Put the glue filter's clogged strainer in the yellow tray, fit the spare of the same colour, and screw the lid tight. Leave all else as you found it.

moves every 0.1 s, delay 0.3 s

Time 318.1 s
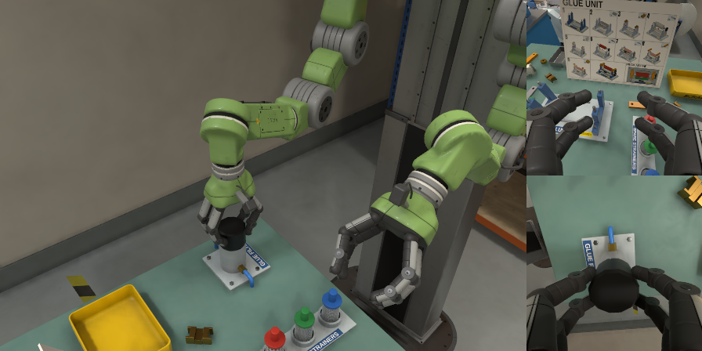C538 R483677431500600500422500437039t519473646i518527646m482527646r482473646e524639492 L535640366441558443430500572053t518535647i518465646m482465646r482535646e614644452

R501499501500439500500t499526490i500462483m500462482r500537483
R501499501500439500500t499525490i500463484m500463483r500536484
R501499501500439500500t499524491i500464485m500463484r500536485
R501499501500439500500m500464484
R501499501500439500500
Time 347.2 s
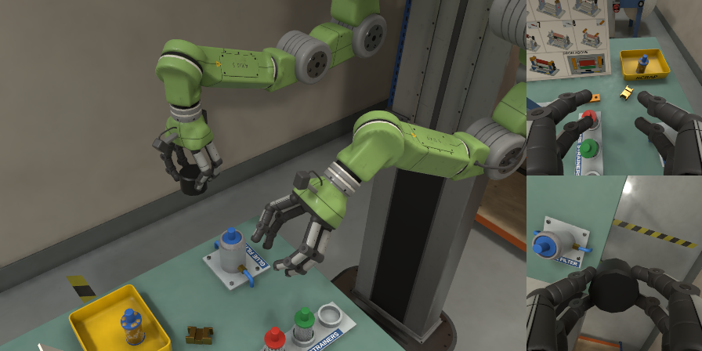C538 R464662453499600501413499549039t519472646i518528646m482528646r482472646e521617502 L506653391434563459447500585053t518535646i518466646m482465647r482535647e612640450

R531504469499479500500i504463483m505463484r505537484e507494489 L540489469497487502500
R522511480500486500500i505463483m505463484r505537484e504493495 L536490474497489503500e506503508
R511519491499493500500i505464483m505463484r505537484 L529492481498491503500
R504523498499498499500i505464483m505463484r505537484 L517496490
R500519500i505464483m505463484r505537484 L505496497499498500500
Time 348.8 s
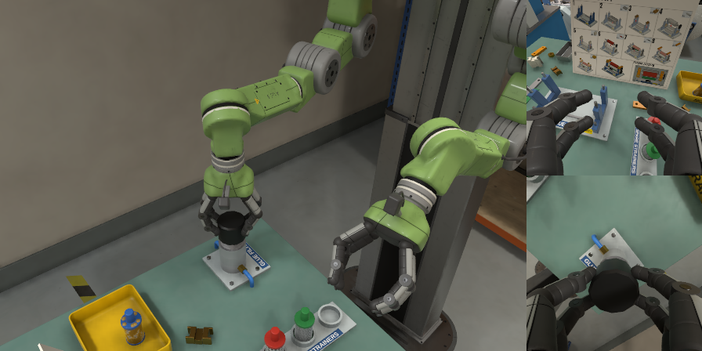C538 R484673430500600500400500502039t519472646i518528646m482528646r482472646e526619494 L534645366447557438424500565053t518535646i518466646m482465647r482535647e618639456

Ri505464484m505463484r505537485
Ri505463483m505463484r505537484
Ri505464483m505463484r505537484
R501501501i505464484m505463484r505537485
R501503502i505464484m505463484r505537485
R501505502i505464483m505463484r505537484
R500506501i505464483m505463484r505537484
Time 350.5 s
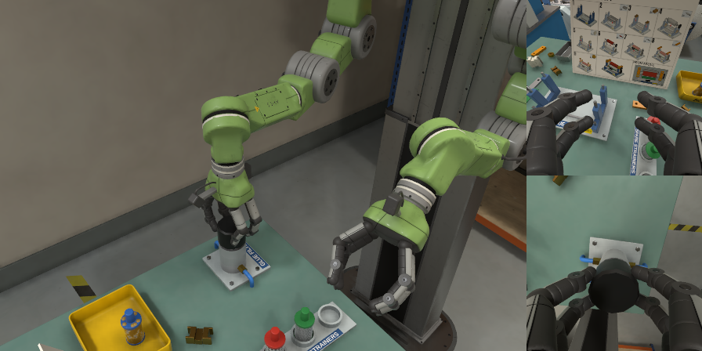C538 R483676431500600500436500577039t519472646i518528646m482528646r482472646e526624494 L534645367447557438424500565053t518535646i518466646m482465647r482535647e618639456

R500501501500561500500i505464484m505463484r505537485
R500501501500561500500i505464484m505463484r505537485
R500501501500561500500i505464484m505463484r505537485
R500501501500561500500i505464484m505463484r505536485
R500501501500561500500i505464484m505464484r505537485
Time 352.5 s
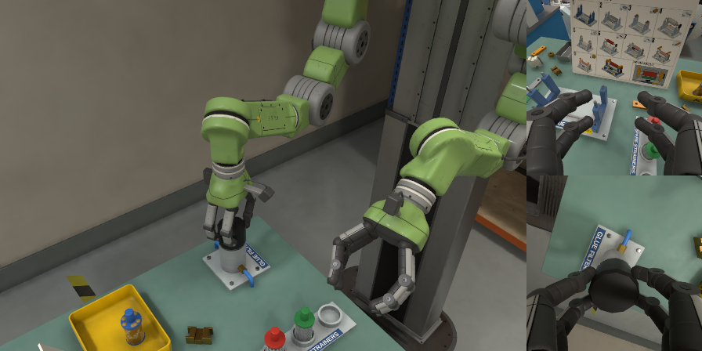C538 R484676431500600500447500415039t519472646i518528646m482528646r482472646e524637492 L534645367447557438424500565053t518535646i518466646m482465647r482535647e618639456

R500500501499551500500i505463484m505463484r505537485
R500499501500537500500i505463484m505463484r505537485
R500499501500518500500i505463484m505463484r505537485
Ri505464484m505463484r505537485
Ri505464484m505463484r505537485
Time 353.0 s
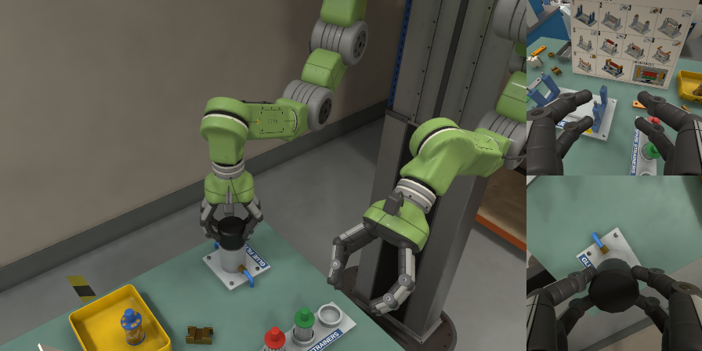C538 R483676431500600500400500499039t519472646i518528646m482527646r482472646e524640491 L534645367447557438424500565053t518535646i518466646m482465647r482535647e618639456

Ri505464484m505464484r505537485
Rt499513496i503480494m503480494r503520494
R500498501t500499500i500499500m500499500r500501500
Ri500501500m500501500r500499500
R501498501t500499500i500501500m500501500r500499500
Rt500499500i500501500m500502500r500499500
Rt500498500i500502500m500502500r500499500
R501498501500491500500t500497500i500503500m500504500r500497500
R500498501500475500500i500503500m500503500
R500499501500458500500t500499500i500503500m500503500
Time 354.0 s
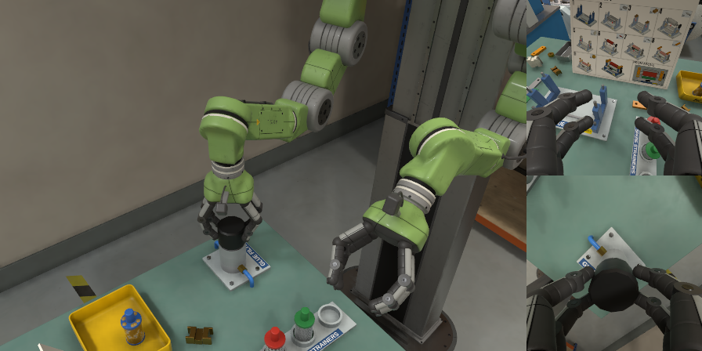C538 R483676431500600500400500508045t519469646i518530646m482530647r482469647e524640491 L534645366447557438424500565053t518535646i518466646m482465647r482535647e618639456

R501499501500447500500t500499500
R501500501500441500500r500499500
R501499501500439500500m500501500
R500499501500439500500
R500499501500439500500
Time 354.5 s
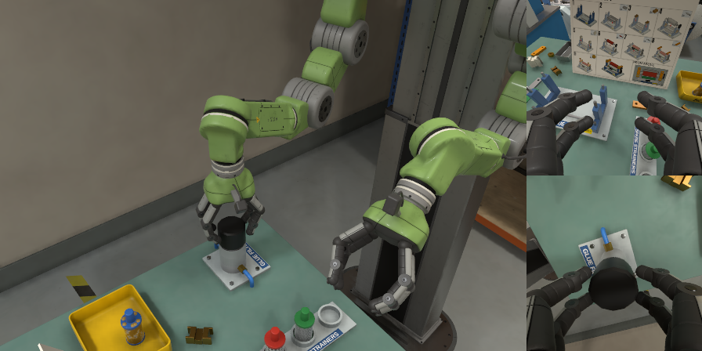C538 R483676431500600500411500455052t519466646i518534646m482534646r482466646e524638491 L534645367447557438424500565053t518535646i518466646m482465647r482535647e618639456

R500500501500439500500
R501500501500439500500
R501499500500439500500
R501499501500439500500
R501499501500439500500
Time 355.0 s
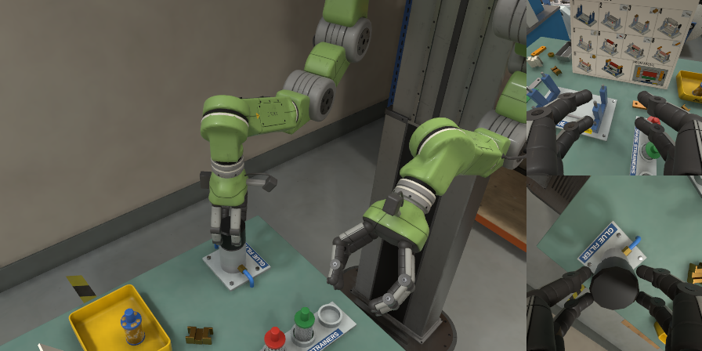C538 R483676431500600500500500400053t519466646i518534646m482535646r482465646e525634492 L534645367447557438424500565053t518535646i518466646m482465647r482535647e618639456

R501500501500439500500
R500499501500439500500
R500499501500439501500
R501499501500439500500
R501500501500439500500
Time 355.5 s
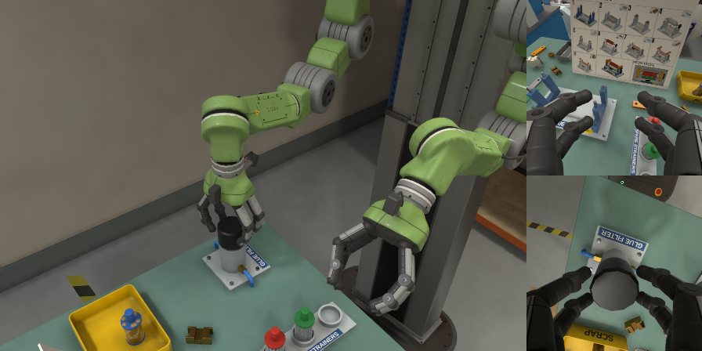C538 R483676431500600500590500456053t519466646i518534646m482535646r482465646e525630493 L534645367447557438424500565053t518535646i518466646m482465647r482535647e618639456

R500500501500439500500
R500499501499439500500
R501499500499439500500
R501499501500439501500
R501499501500438501500
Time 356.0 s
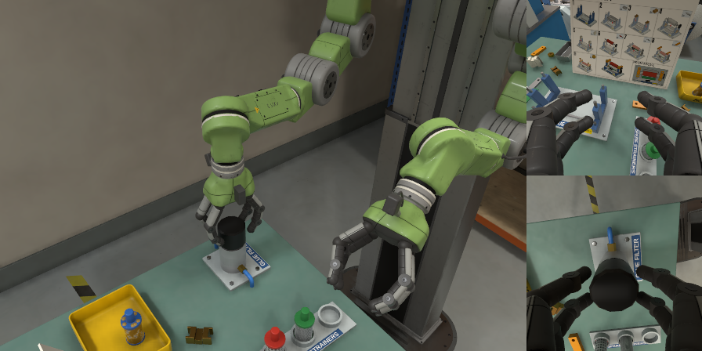C538 R483676431500600500579500561053t519466646i518534646m482535646r482465646e526625494 L534645367447557438424500565053t518535646i518466646m482465647r482535647e618639456

R500499501500438500500
R500500501500439500500
R500499501500439500500e500498500
R501499501500439500500
R501499500500439500500e500499500
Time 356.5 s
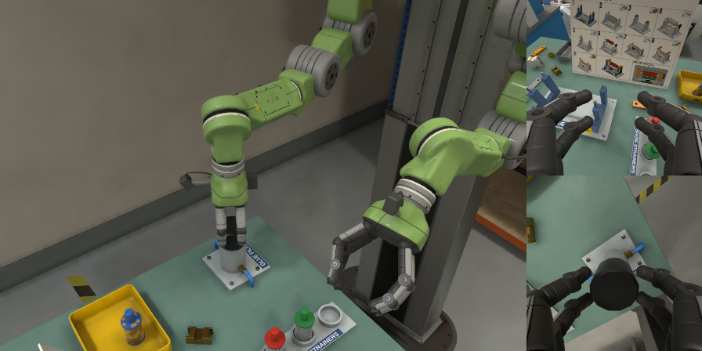C538 R483676431500600500480500598053t519466646i518534646m482535646r482465646e526620495 L534645367447557438424500565053t518535646i518466646m482465647r482535647e618639456

R501499501500442500500
R500499501500448500500
R500499501500463500500e499499500 Le500499500
R501500501500482500500
R501500501500495500500
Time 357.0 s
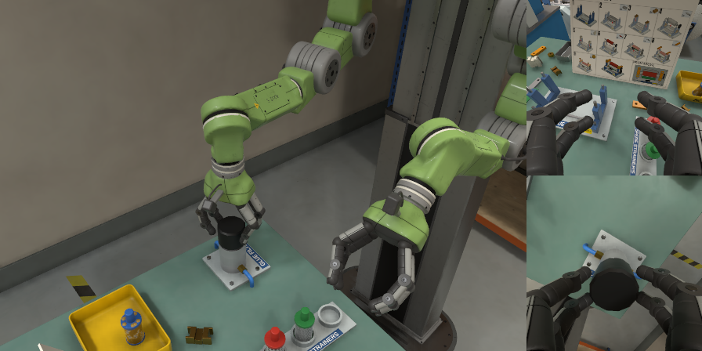C538 R483676431500600500404500527053t519466646i518534646m482535646r482465646e526619495 L534645367447557438424500565053t518535646i518466646m482465647r482535647e618639456

hold
hold
R500501501t500504500i500495500m500495500r500505500
hold
R501501501t500504500m500495500r500505500
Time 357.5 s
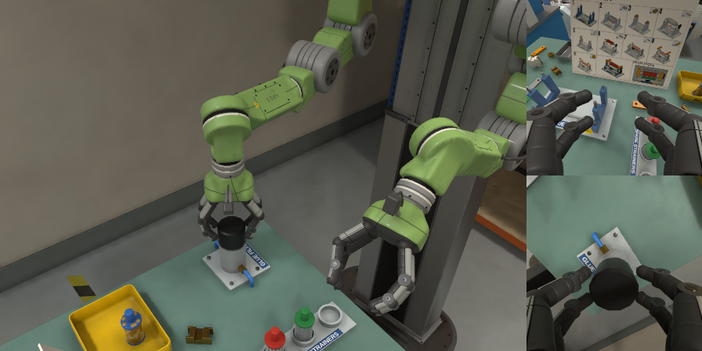C538 R483676431500600500400500493053t519466646i518534646m482535646r482465646e526618495 L534645367447557438424500565053t518535646i518466646m482465647r482535647e618639456

R501500500500503500500t500504500i500495500m500495500r500505500
R500500501500517500500t500506499i500491498m500491498r500509498
R500500501500534500500t500519494i500471490m500471490r500529490
R500500501500549500500t500532486i500456477m500455477r500545477
R501499501499557500500t499534484i500453474m500453474r500548473
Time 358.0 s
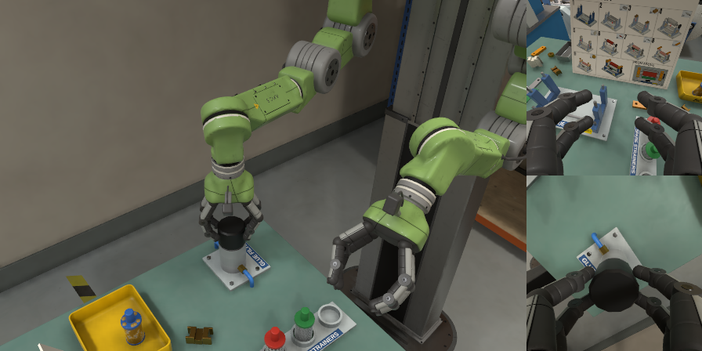C538 R483676431500600500400500498043t519470646i518530646m482530647r482470647e526619495 L534645367447557438424500565053t518535646i518466646m482465647r482535647e618639456

R501499500499560500500t499532486i500456477m500456477r500546476
R500499500500561500500t499530488i500458479m500458479r500543479
R500499500500561500500t499528489i500459480m500459480r500542480
R500499500500561500500i500460481m500460481r500541481
R500499500500561500500t499527490i500461482m500461482r500540482
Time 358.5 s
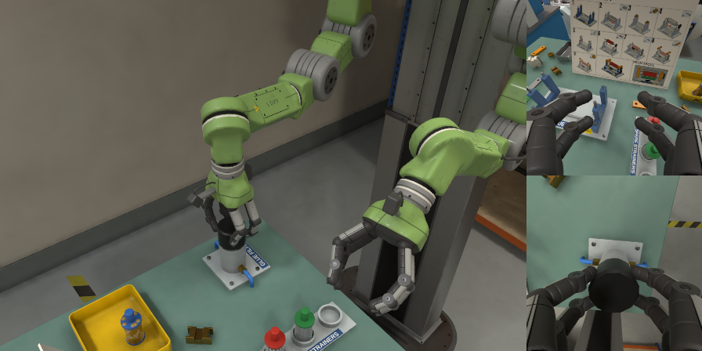C538 R483677431500600500439500579038t519473645i518527645m482527646r482472646e526623495 L534645367447557438424500565053t518535646i518466646m482465647r482535647e618639456

R500499500500562500500
R500499500500561501500t499526490
R500499500500561501500i500462483m500462482r500539482
R500499501500561500500
R499499501500561500500
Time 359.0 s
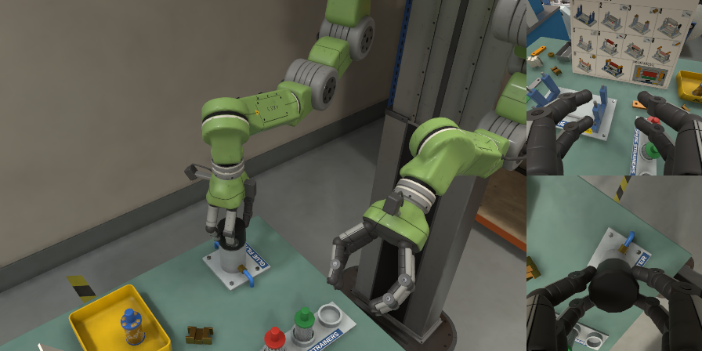C538 R484677431500600500545500589038t519473645i518527645m482527646r482472646e525629494 L534645367447557438424500565053t518535646i518466646m482465647r482535647e618639456

R499499501500561500500
R500499501500561500500
R500499501500562500500
R500499501500562500500
R500499501500561500500
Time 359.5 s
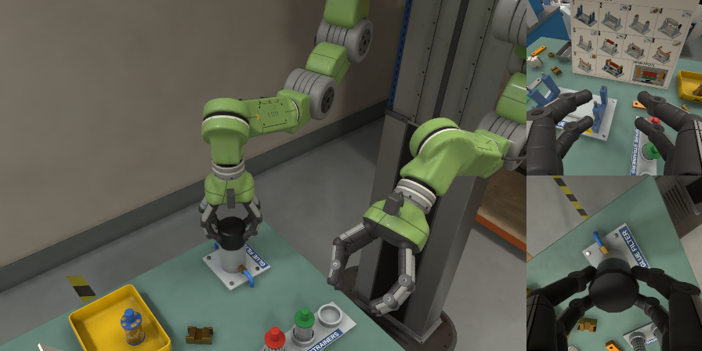C538 R484677431500600500600500500038t519473645i518527645m482527646r482472646e525634493 L534645366447557438424500565053t518535646i518466646m482465647r482535647e618639456

R500498501500561500500e499502498
R500498501500561500500e500498499
R500499501500561500500e500498499
R500498501500561500500e500500499
R500498501500562500500e500500499
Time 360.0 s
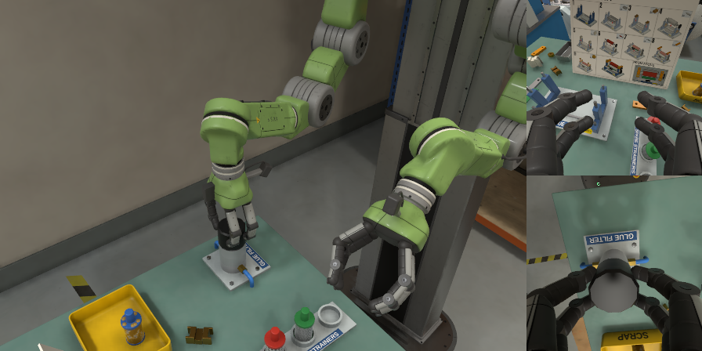C538 R484677431500600500544500410038t519473645i518527645m482527646r482472646e524638492 L534645366447557438424500565053t518535646i518466646m482465647r482535647e618639456

R500499501500562500500e500499499
R500498501500561500500
R500498501500561500500
R500498501500561500500
R501498501500555500500e499505499
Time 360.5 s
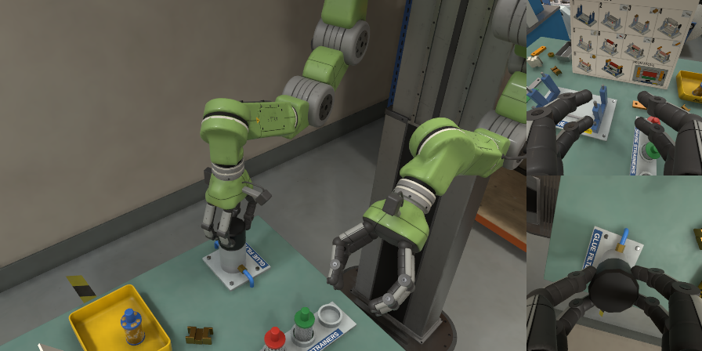C538 R483677431500600500439500421038t519473645i518527645m482527646r482472646e524638492 L534645367447557438424500565053t518535646i518466646m482465647r482535647e618639456

R501498501499546500500
R501498501499528500500
R500498501500511500500
hold
hold
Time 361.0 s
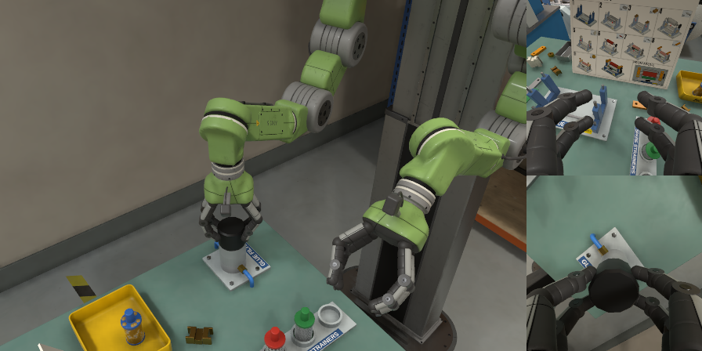C538 R483677431500600500400500504038t519473645i518527645m482527646r482472646e524641491 L534645366447557438424500565053t518535646i518466646m482465647r482535647e618639456

Rt499520494i501470489m501471489r501530489
R500497500t500507499i500489498m500489498r500511498
R501496500t500499500i500501500m500501500r500500501
R501497501i500501500m500501500r500499500
Rt500499499i500501499m500501499r500499499
R501498500500497500500t500498499i500501499m500501499r500499499
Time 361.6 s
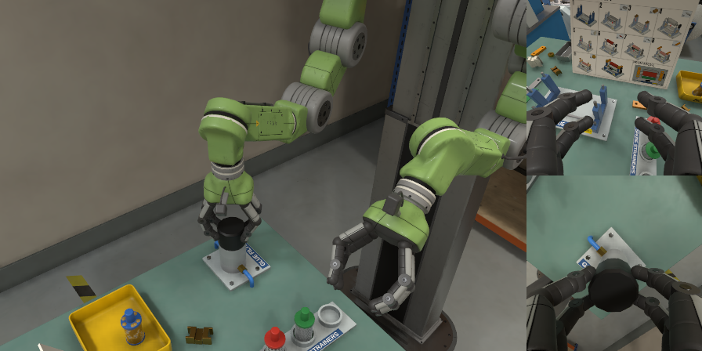C538 R483677431500600500400500508040t520471646i518528646m482527646r482471646e523641491 L534645367447557438424500565053t518535646i518466646m482465647r482535647e618639456

R501498501500483500500t500497500i500503500m500503500r500497500
R501499501500466500500i500503500m500503500r500497500
R501500501500451500500t500499500i500502500r500498500
R500500501500443500500i500502500m500503500
R500500501500440500500t499499500
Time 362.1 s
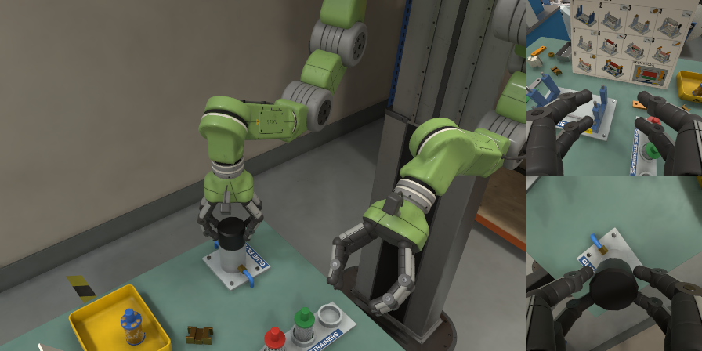C538 R483676431500600500400500492048t520468645i518531646m482531646r482467646e523640491 L534645367447557438424500565053t518535646i518466646m482465647r482535647e618639456

R500499501500439500500t499498501i500502501r500499500
R501499501500438500500m500501501
R501499501500439500500
R501499501500439500500
R500500501500439500500
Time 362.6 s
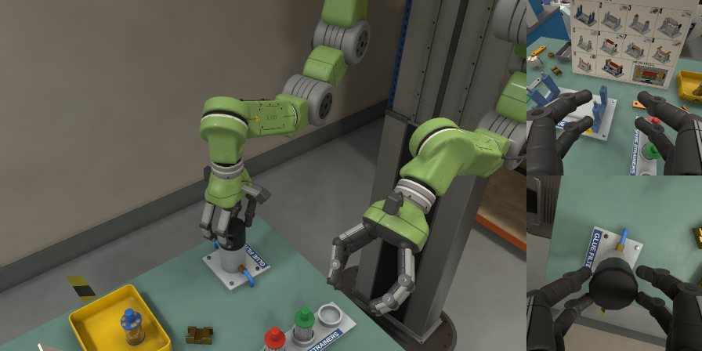C538 R483676431500600500457500410052t519466646i518534646m482534646r482466646e524637492 L534645366447557438424500565053t518535646i518466646m482465647r482535647e618639456

R500500501499439500500
R501499501500439500500
R501499501500439500500
R501499501500439500500
R500499501500439500500
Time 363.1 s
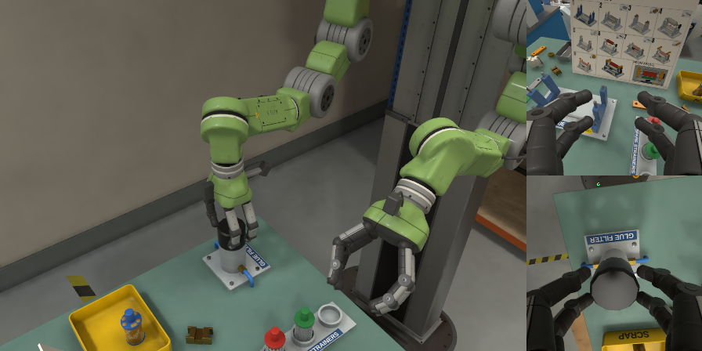C538 R483676431500600500562500422054t519465646i518535647m482535647r482465646e525633493 L534645367447557438424500565053t518535646i518466646m482465647r482535647e618639456

R500499501500439501500
R501500501499439500500
R501500501500438500500
R501499501500439500500
R501499500500439500500
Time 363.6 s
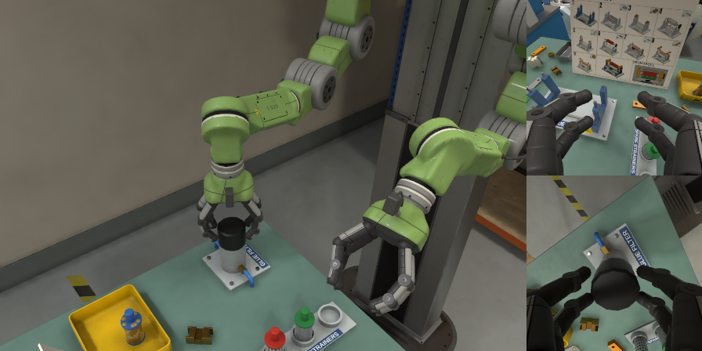C538 R483676431500600500598500521054t519465646i518535647m482535647r482465646e525628494 L534645367447557438424500565053t518535646i518466646m482465647r482535647e618639456

R500499501500439500500
R500499501500439500500
R501499501499439500500e501487502 Le500501500
R501500501499439500500
R501500501500439500500e501496501
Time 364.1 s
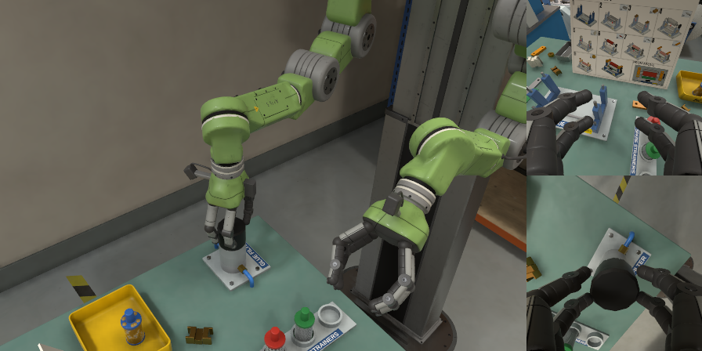C538 R483676431500600500524499597054t519465646i518535647m482535647r482465646e526623494 L534645367447557438424500565053t518535646i518466646m482465647r482535647e618639456

R501500501500439501500e500503500
R500499501500439500500
R500499501500440500500
R500499501500445500500e500499500 Le500499500
R501499501500454500500
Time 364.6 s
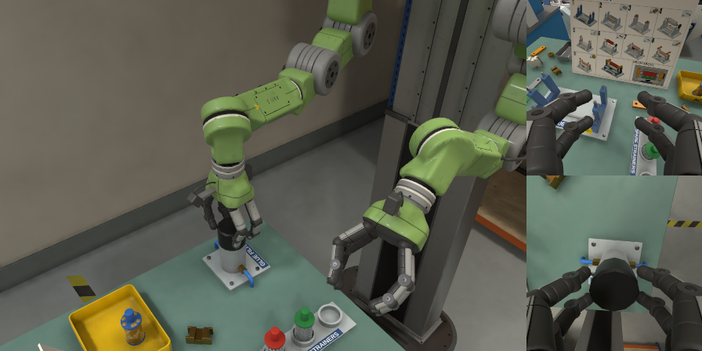C538 R484676431500600500424500565054t519465646i518535647m482535647r482465646e526620495 L534645367447557438424500565053t518535646i518466646m482465647r482535647e618639456

R501499501500472500500
hold
hold
hold
R500500500t500505500i500495500m500495500r500505500
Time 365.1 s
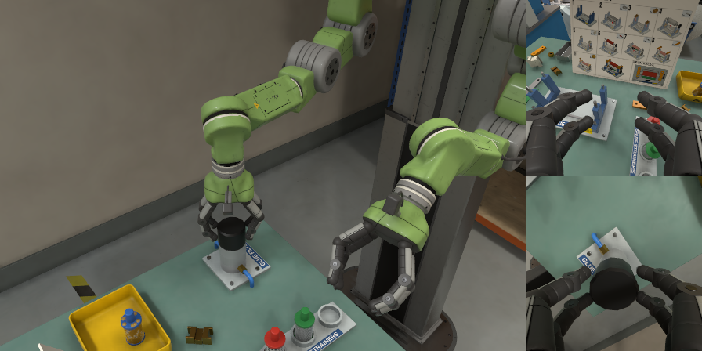C538 R484676431500600500400500493054t519465646i518535647m482535647r482465646e526618495 L534645367447557438424500565053t518535646i518466646m482465647r482535647e618639456

R500501500
R500501501t500505500i500495500m500495500
R500501501499502500500t500505500i500495500m500494500r500501500
R500500501500516500500t500507499i500490498m500489498r500510499
R500500501500532500500t500521494i500471490m500470489r500531490
R500500501500546500500t500533485i500456477m500454476r500546477
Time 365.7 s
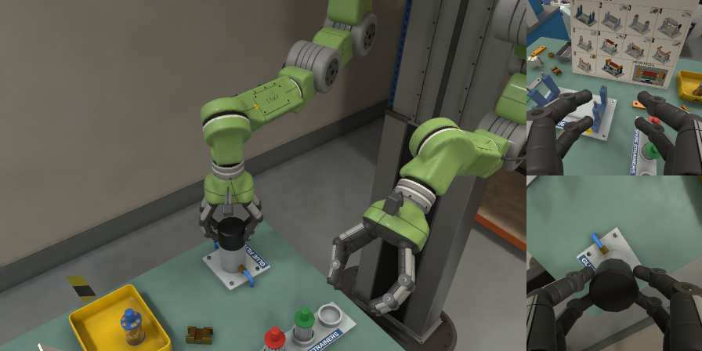C538 R483677430500600500400500494045t519469647i518530647m482531647r482469646e526618495 L534645367447557438424500565053t518535646i518466646m482465647r482535647e618639456

R500500501500553500500t500533485i500456476r500546476
R500499501500557500500t499528488i500460481m500459480r500541481
R500499501500558501500t499525490i500463483m500462483r500538483
R500499500500558501500t499524491i500465485m500464484r500536485
R500499500500558500500t499523491i500466485m500465485r500535485
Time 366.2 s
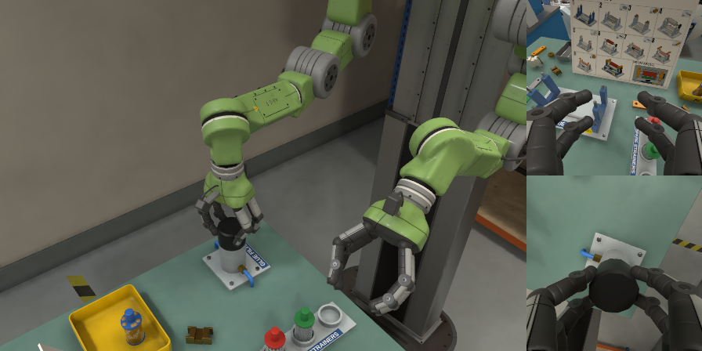C538 R483677431500600500420500560037t520473646i518527646m482528646r482472646e526622494 L534645367447557438424500565053t518535646i518466646m482465647r482535647e618639456

R500499500499558500500t499522492i500466486r500534486
R500499500500558500500i500467487m500466486
R500499500500557500500r500534487
R500499500500557500500
R500499500500558501500
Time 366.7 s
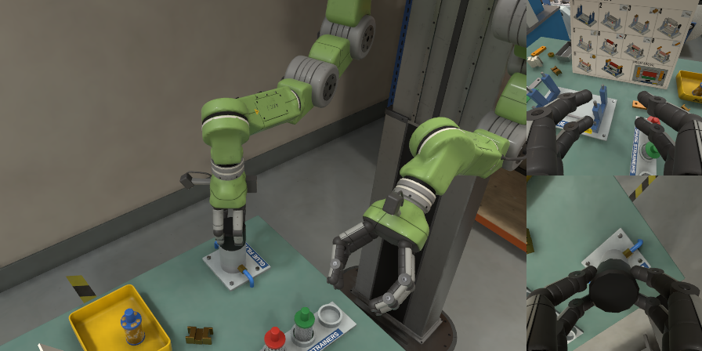C538 R483677431500600500514500599038t519473646i518527646m482528646r482472646e526627494 L534645367447557438424500565053t518535646i518466646m482465647r482535647e618639456

R500499500500558500500
R500499500500558500500
R500499500500558500500t499521493i500468487m500467487r500533487
R500499500500558500500
R500499500500557500500
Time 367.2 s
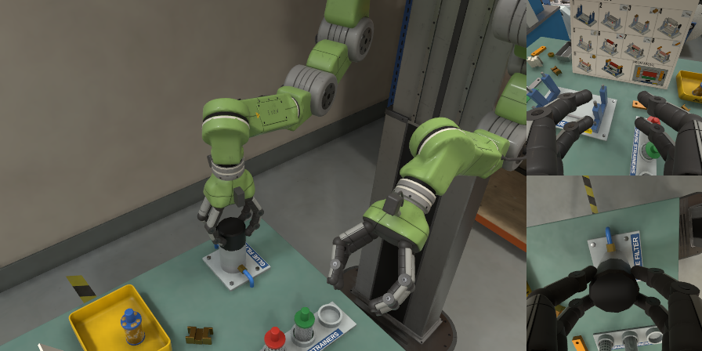C538 R484677431500600500593500538038t519473646i518527646m482528646r482472646e525632493 L534645367447557438424500565053t518535646i518466646m482465647r482535647e618639456

R499499500500557500500
R499499500500558500500
R499499500500558500500e499504499
R499499500500558500500i501469487m501468487r501532487
R499499501500558500500e500501499
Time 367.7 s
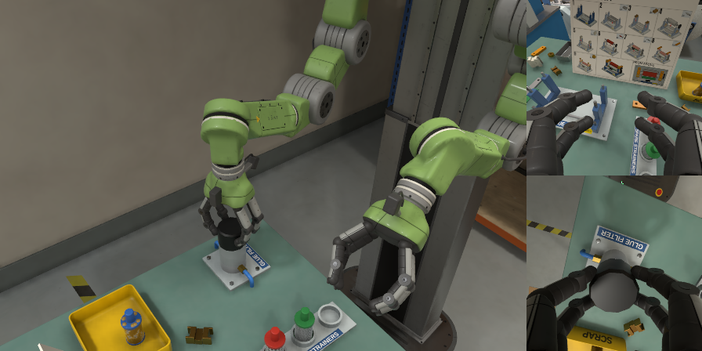C538 R484677431500600500579500439038t519473646i518527646m482528646r482472646e524637492 L534645367447557438424500565053t518535646i518466646m482465647r482535647e618639456

R499499501500558500500e500500499
R499499501500558500500e500500499
R500499501500557501500e500500499
R500499501500558501500e500499499
R500499501500558500500
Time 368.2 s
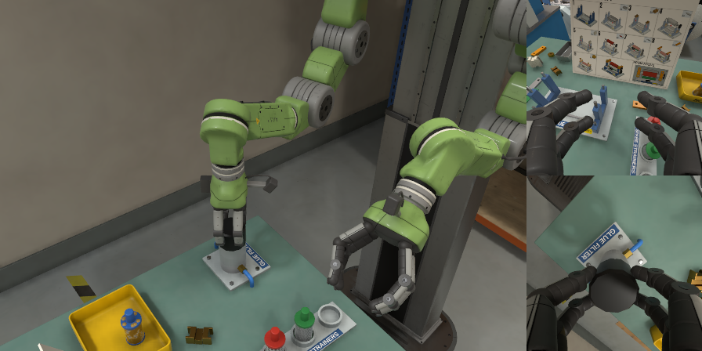C538 R484677431500600500486500401038t519473646i518527646m482528646r482472646e524638491 L534645366447557438424500565053t518535646i518466646m482465647r482535647e618639456

R500499501499557500500
R500499501499555500500
R500499501500542500500
R500499501500526500500
R500499501500513500500
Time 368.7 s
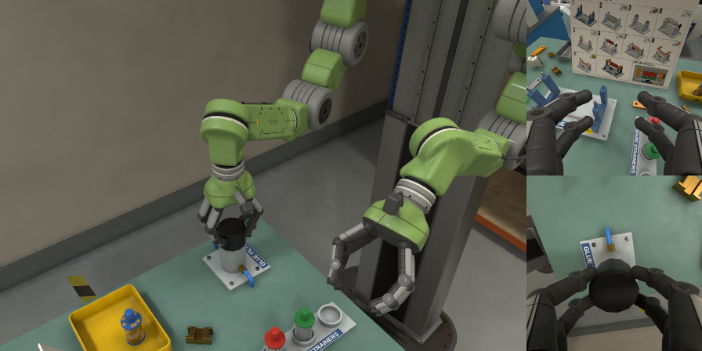C538 R483677430500600500407500462038t519473646i518527646m482528646r482472646e524640491 L534645366447557438424500565053t518535646i518466646m482465647r482535647e618639456

hold
hold
R500499501500502501500t500517494i501477492m501475491r501525492
R500499501500501500500t500506498i500492498m500491498r500509498
R500499501500502500500t500499500i500501500m500501500r500499500
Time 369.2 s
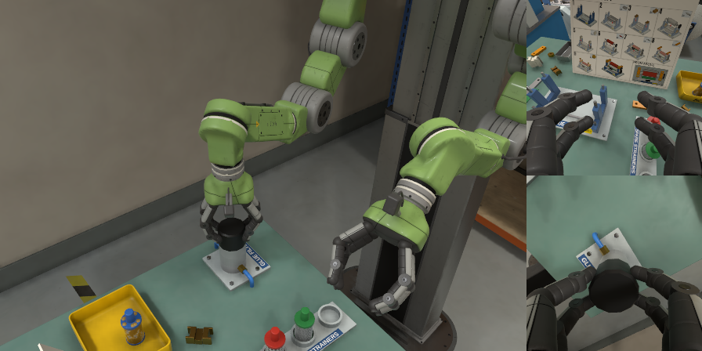C538 R483677430500600500400500491038t518472646i518526646m482528646r482472646e523641491 L534645367447557438424500565053t518535646i518466646m482465647r482535647e618639456

Rt500499500i500501500m500501500
Rt500499500i500502500m500502500r500499500
R501497501500501500500t500499500i500502500m500502500r500499500
R501486501500498500500t500495500i500506500m500506500r500495500
R501473501499495500500t500488500i500513500m500511500r500488500
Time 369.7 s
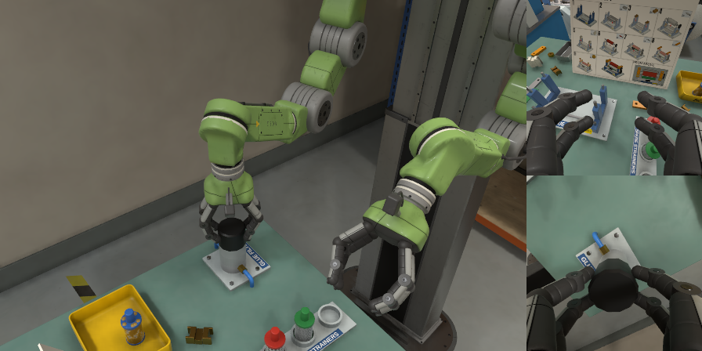C538 R483677431500600500401500490043t519469646i518529646m482530646r482469646e523641491 L534645367447557438424500565053t518535646i518466646m482465647r482535647e618639456

R502465504497491502500t500484500i500517500m500515500r500484500
R505464508496488504500m500513500
R507470510494487505500t500495500i500507500
R508477511493488506500t500499500r500498500e513496520 Le499501499
R508483512492488507500m500501500e515503521
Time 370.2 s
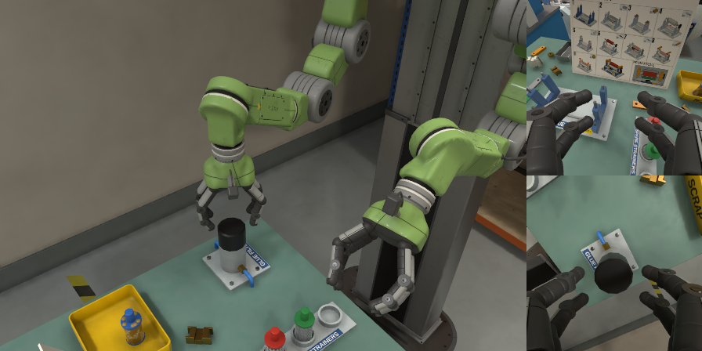C538 R484666431498600497402498480072t519455646i518543646m482543647r482456646e524635491 L534645366447557438424500565053t518535646i518466646m482465647r482535647e618639456

R508485512492489508500e515507522
R508486513492489508500
R508485512493490508500
R506491508496493505500
hold
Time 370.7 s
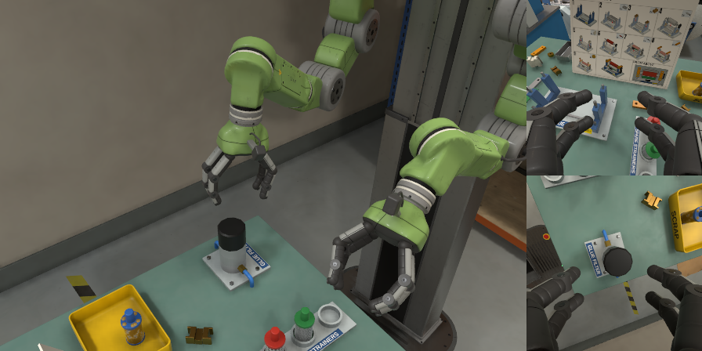C538 R487655437487598482410481461079t519452646i518547646m482548646r482452646e531634502 L534645367447557438424500565053t518535646i518466646m482465647r482535647e618640456

R501500501500500500500
hold
hold
hold
hold
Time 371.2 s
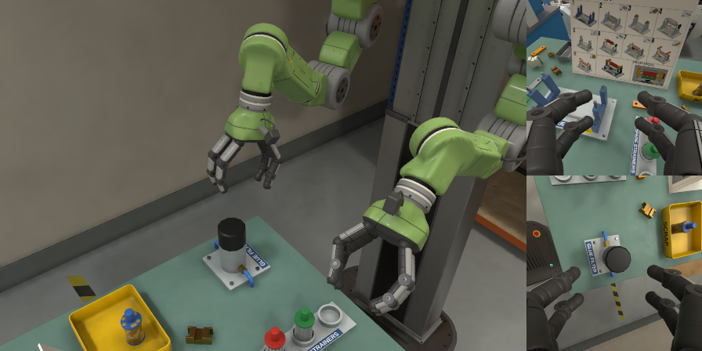C538 R489652439483595475415474455079t519452646i518547646m482548646r482452646e534636507 L534645367447557438424500565053t518535646i518466646m482465647r482535647e618640455

hold
hold
hold
hold
hold
hold
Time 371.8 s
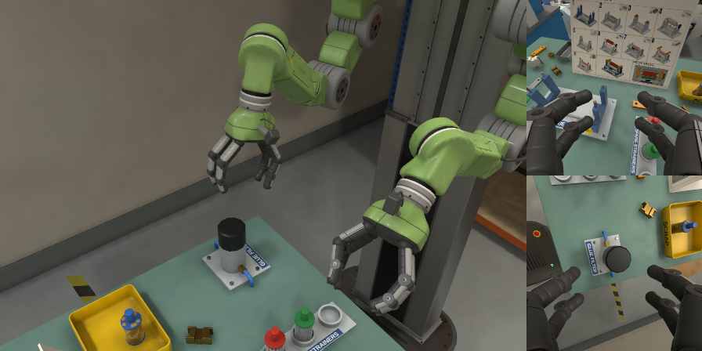C538 R489652439483596476415474455079t519452646i518547646m482548646r482452646e534636507 L534645367447557438424500565053t518535646i518466646m482465647r482535647e618640455

hold
hold
hold
hold
hold
